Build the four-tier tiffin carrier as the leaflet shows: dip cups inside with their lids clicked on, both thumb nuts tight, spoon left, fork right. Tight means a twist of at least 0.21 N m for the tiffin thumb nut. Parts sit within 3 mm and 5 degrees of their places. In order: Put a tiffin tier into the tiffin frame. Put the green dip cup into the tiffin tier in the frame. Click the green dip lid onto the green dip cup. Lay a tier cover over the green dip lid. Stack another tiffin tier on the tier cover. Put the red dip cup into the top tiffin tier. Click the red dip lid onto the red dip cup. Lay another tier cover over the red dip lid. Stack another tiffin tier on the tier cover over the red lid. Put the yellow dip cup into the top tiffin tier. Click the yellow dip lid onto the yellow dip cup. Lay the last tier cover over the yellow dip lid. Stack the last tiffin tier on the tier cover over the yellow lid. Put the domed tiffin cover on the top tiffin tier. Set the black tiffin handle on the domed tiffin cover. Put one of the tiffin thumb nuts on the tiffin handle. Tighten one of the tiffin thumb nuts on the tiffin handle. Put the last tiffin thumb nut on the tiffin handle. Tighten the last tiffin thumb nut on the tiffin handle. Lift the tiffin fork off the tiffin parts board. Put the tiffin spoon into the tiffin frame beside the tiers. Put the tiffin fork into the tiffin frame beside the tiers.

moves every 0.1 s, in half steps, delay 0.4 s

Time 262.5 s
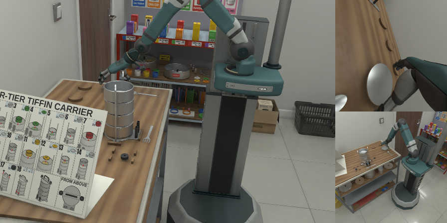C527 R439668656486593533406498467096t515478617i521616618m504617619e527548647

hold
hold
Rt500504502i500494503m500494503
hold
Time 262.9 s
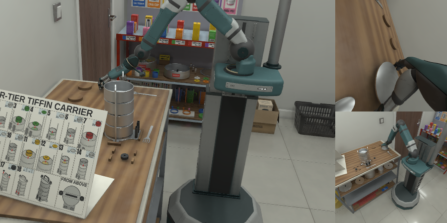C527 R439673656485593533406497467096t515478617i521616618m504617619e524551647

Rt500504502i500495503m500494503
Ri500501500m500495503
Rm500496503
Rt500501501i500502499m500496503
Rt500504502m500495501
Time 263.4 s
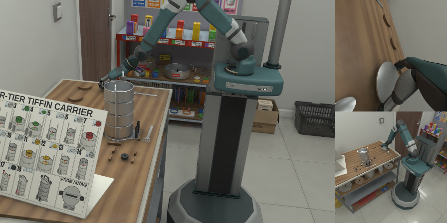C527 R439673656485593533406497467096t515480619i521612620m504613621e524551647

Rt500504502m500494500
Rt500505503m500499500
Rt500503501i500496502m500499501
Rt501507502i500494503m500498501
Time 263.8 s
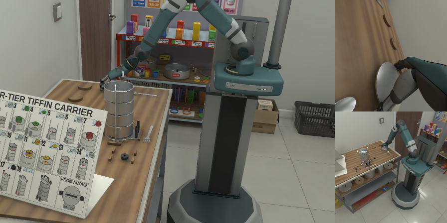C527 R439673656485593533406497467096t515482620i521613620m504608625e524551647

Rt501510502i500492503m500495501
Rm500494501
Rt500509502i500493502m500493500
hold
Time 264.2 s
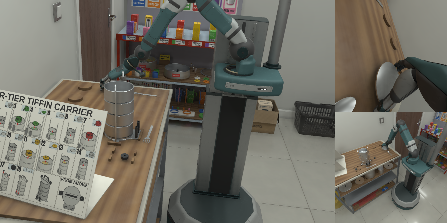C527 R439673656485593533406497467096t514483621i521613620m504607625e524551647

hold
R500496500
R500492500
R500486500
R500482500
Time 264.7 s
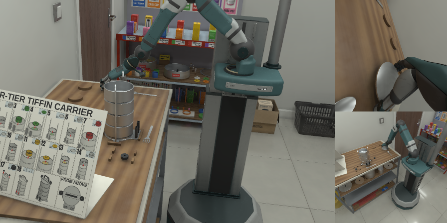C527 R439673656485593533406497467096t515487622i521610621m504606625e524551647

R500478500
R503468497
R512444484500496498500
R519418469500494498500t498507502m501493502
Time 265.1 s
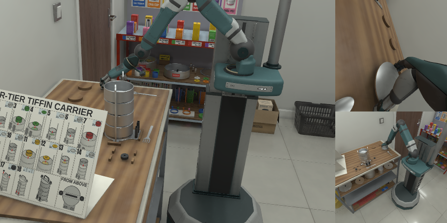C527 R439671656485593533406497467096t516487622i521610621m504606625e524551647

R528404457500492500500
R531402449500490500500
R534402448500490500500
R534402446500490500500
